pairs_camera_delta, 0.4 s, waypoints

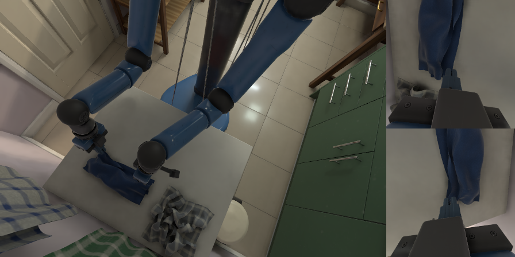R -353 80 671, -10 56 82, -40 73 -55, 3. L -177 173 658, -30 46 84, 41 -73 54, 1. Base. Camera 1521, 8 -30 -95

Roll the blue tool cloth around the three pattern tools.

R: position x=+14 y=+15 z=+14 rotation rx=+2.8 ry=-2.0 rz=+2.3 grip=-3 | L: position x=-25 y=-4 z=+15 rotation rx=-0.4 ry=+3.7 rz=-2.7 grip=-1 | base forward=+0 left=+0 turn_left=+0.0
